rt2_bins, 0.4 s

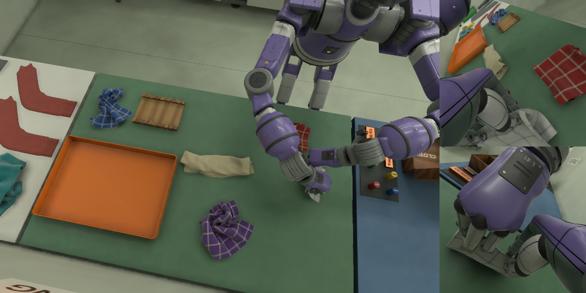R 604 -19 98, 0 6 -100, -1 100 6, 1, tips 15 36 125, 21 52 126, 3 51 126, -13 47 122. L 522 -19 99, 0 7 -100, 0 100 7, 1, tips 14 -34 125, 22 -49 125, 4 -51 125, -13 -48 122. Base. Camera 880 -323 971, -37 -6 -93, -19 98 2

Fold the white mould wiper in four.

0 129 109 112 135 128 128 255 128 128 128 128 128 128 128 128 128 128 128 128 128 110 111 135 128 128 255 128 128 128 128 128 128 128 128 128 128 128 128 128 128 128
